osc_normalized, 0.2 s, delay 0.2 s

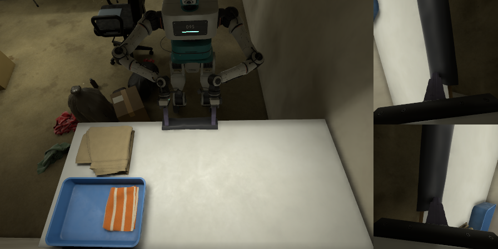R 621 -152 839, 60 0 -80, 80 0 60, 0. L 622 132 839, 59 0 -81, -81 0 -59, 0. Base. Camera 1192 35 1869, -48 -5 -88, -2 100 -5

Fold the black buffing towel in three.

[0.006, -0.004, 0.000, 0.000, 0.000, 0.000, 1.00, 0.026, 0.003, 0.000, 0.000, 0.000, 0.000, 0.99, 0.000, 0.000, 0.000]
